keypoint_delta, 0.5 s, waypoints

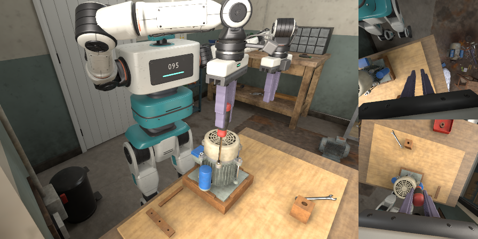R 114 269 473, 0 100 0, -61 0 -79, 28. L 354 327 746, 0 100 0, 81 0 58, 18. Base. Camera 597, -1 49 87, 100 2 0

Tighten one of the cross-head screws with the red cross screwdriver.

R500502500489500469510500533 L500500500 B500500500
